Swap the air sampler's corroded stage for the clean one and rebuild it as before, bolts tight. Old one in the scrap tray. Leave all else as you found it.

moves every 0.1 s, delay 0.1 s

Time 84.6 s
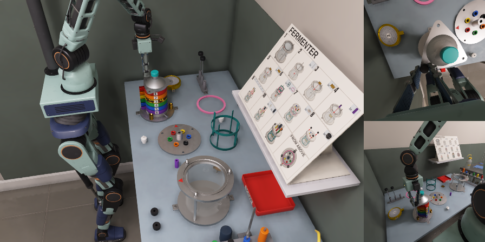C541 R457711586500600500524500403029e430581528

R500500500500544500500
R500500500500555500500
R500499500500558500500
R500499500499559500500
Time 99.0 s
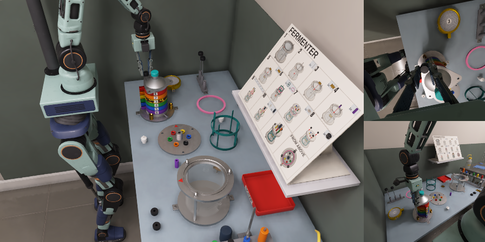C541 R456710587499600500591501541025e412574550

R502500500501440500500
R502500500500439500500
R502500500500439500500
R502500500501440500500
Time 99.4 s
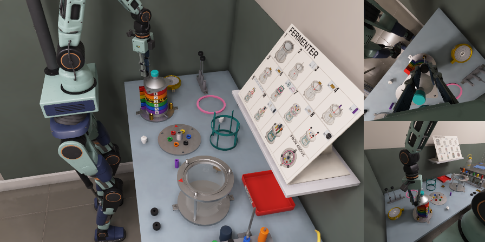C541 R456710586499600500525500597025e414574548

R502500501501440500500
R502500501501440500500
R502500501501439500500
R502501501502440500500
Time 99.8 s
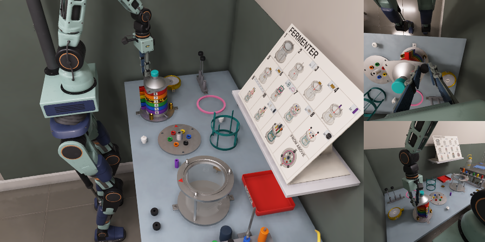C541 R456710586499600499441500581025e415575546

R502501501502440501500e508502490
R502501502501440501500
R501501502501440501500
R501501502501439501500
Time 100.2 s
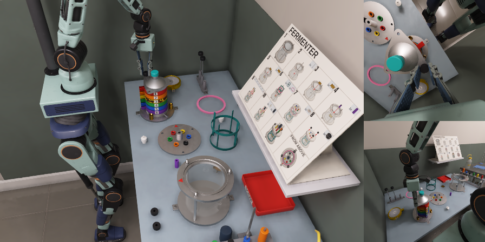C541 R456710586500600499400500505025e417575543

R501501502501440501500e512503487
R501501502501440501500
R500501501501439501500
R500501501501439501500
